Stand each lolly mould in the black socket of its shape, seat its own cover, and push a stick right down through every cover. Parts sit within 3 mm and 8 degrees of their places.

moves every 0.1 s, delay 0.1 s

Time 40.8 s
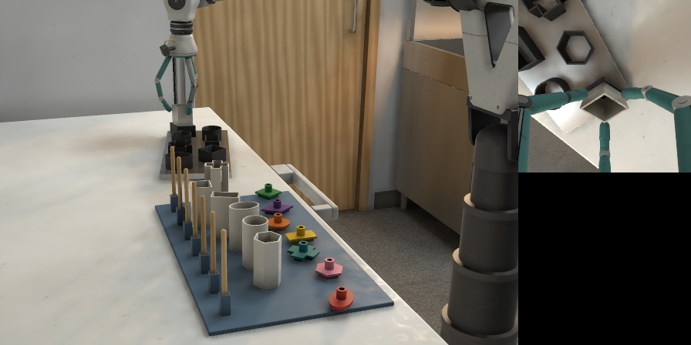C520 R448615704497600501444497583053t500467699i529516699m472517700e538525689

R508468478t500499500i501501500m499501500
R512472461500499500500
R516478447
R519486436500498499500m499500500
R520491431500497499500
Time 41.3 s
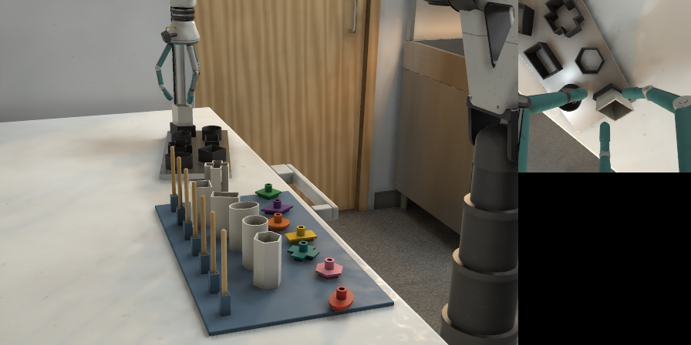C520 R451605692497600501443497582055t500466699i530517699m471517700e544522693

R520495429
R520497429499497499500
R520498429499497499500
R520498429499496499500
R521498429
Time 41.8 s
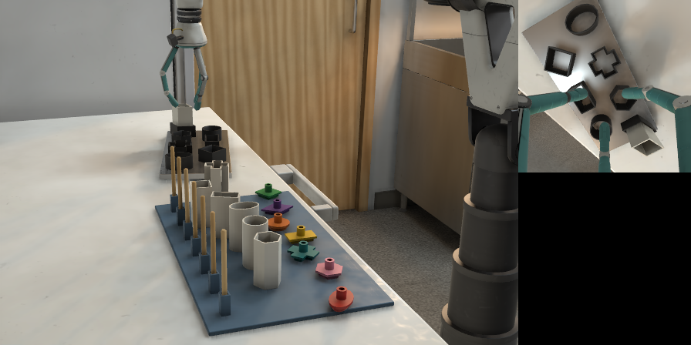C520 R458604667497600501440497580056t500466699i530517699m470517700e545522694

R521498429499497499500
R521498429499497499500
R520498429499497499500
R520498428500497499500
R520498429500497499500
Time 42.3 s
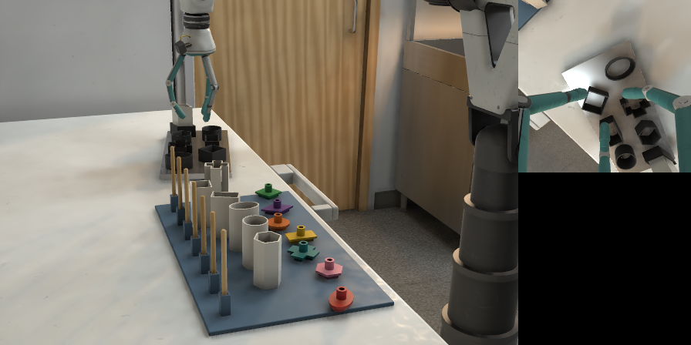C520 R465603639498600501437498577056t500466699i530517699m470517700e539522690

R520497429500497499500
R520498429499497499500
R520499429499497499500
R521501430499497499500
R520505433499497500500
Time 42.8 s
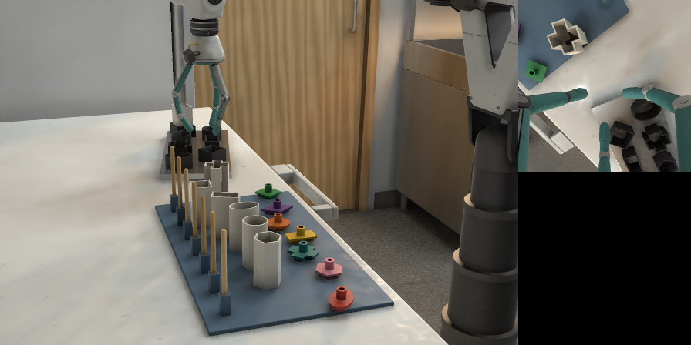C520 R472603612499600501434499575056t500466699i530517699m470517700e528523680

R518509438e473485466
R514513453
R509514469500499500500
R506512484
hold
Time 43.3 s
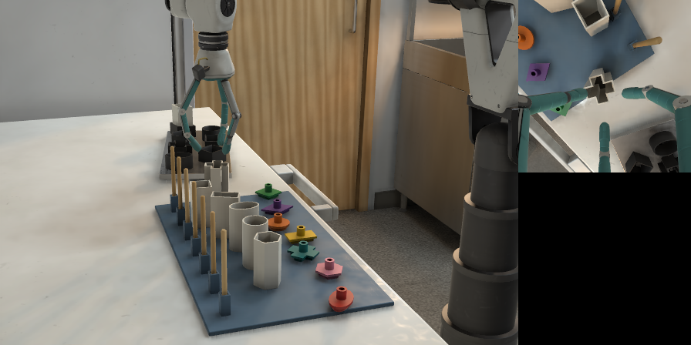C520 R478608589500600501431499573056t500466699i530517699m470517700e518520666

R502502498
hold
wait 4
R500498500
hold
hold
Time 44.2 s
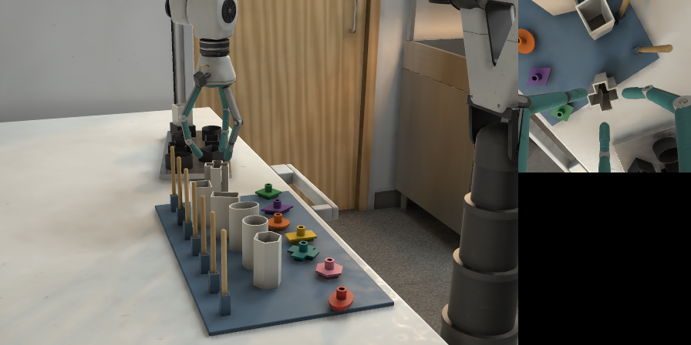C520 R478609588500600500431500573056t500466699i530517699m470517700e518520666

hold
hold
R501508499
R500517499
R501524499
R501524499
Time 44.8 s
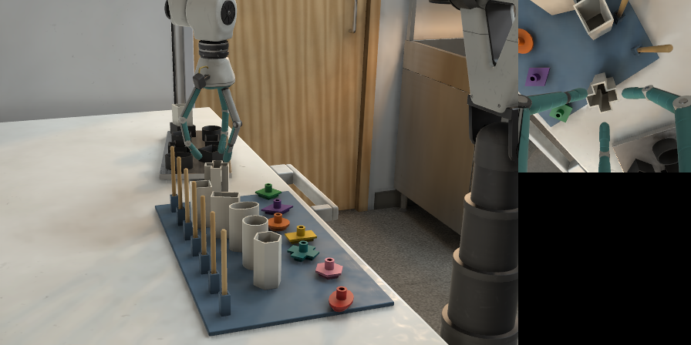C520 R478611588500600500431500573056t500466699i530517699m470517700e517521666

R501517499
hold
R502503499
Rt500502500i498499500m503499500
Rt500504500i496497500m504498500
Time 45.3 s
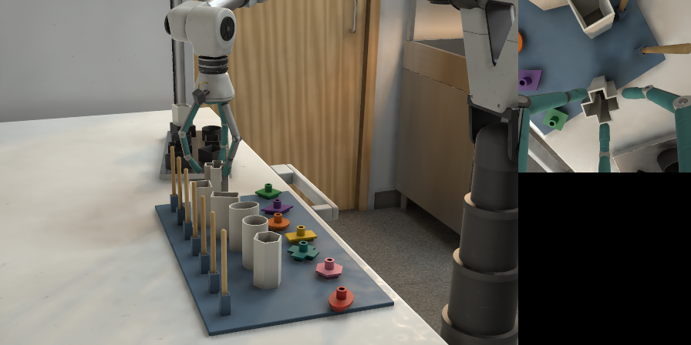C520 R478618588500600500431500573056t500466699i530517699m470517700e517523665

Rt500504500m504497500
Rt500504500i496497500m504497500
Rt500504500i496498500m504497500
Rt500504500i496498500m505498500
Rt500501500i498499499m503499499
Rt500505499i493496498m508496498
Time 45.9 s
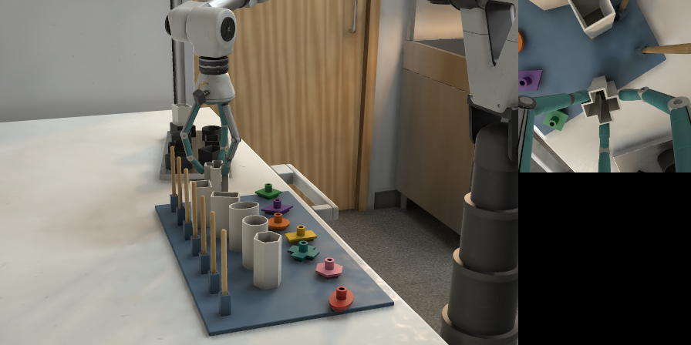C520 R478618588500600500431500573043t500472699i524514700m476514700e517524665

R501497500t500506498i491495497m509494497
R501489500
R500479503
R495471515
R490467529500499500500
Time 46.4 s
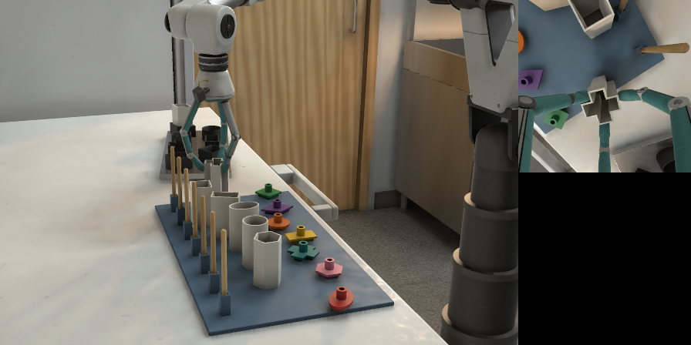C520 R478616588500600500431500573041t500473699i523513699m477513699e517523665

R484470546
R480475556500498500500
R478481563500497500500
R476485565500497500500
R475487567500497500500
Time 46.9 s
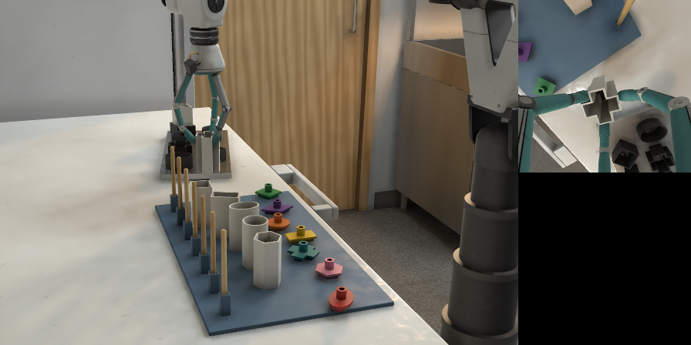C520 R470605607500600500429500571041t500473699i523513699m477513699e527520678

R475488567501497500500
R475489567501497500500
R476489567501497500500
R476490567501497500500
R476492567501497501500
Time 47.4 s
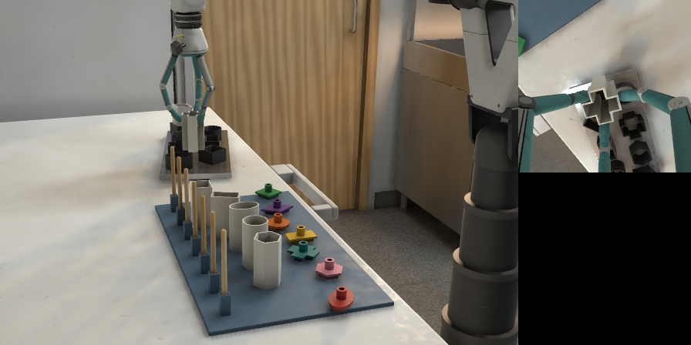C520 R460601634500600500427500568041t500473699i523513699m477513699e534520685

R477497564
R479503559501498501500
R485511544
R491515529
R496512514i493495499
